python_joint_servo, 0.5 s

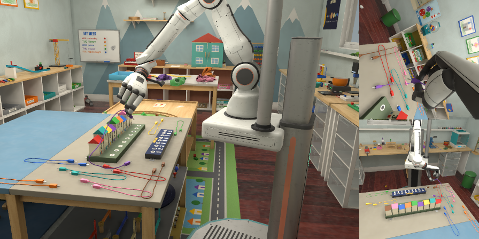R joints -9 21 117 -95 -76 30, 495 275 985, 31 41 -86, -63 76 14, 0, tips 25 51 155, 26 79 157, 9 64 89, -15 61 79, -31 59 72. Torso joints 576. Base. Camera -274 1303 1338, 43 -86 -28, -89 -45 2
arm.servo_j([-0.153, 0.373, 2.049, -1.664, -1.320, 0.530])
arm.gripper.move(0.000)
arm.move_thumb(0.025, 0.051, 0.155)
arm.move_index(0.026, 0.079, 0.157)
arm.move_middle(0.009, 0.064, 0.089)
arm.move_ring(-0.015, 0.061, 0.079)
arm.move_little(-0.031, 0.059, 0.072)
torso.move(0.576)
base.move(0.000, 0.000, 0.000)

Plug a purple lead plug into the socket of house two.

arm.servo_j([0.088, 0.712, 1.834, -1.554, -1.463, 0.219])
arm.move_thumb(0.027, 0.062, 0.150)
arm.move_index(0.028, 0.069, 0.151)
arm.move_ring(-0.015, 0.062, 0.079)
